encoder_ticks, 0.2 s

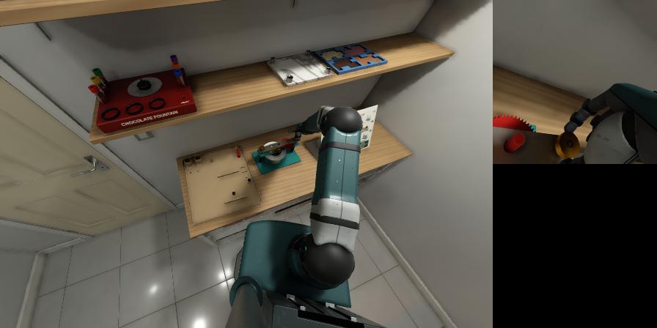R joints 2 62 79 2 0, 742 -14 177, 0 0 -100, 100 -4 0, 16, tips 7 26 124, 23 69 125, 7 45 70. Torso joints 886. Base. Head 10 58. Camera 8 184 963, 52 9 -85, 17 -99 0
2076,2750,2952,2069,2049,16,7,26,124,23,69,125,7,45,70,886,0,0,2048,2159,2710

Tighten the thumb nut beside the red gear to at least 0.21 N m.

2077,2750,2952,2070,2049,3,-3,35,124,32,60,125,7,45,69,886,0,0,2048,2160,2710
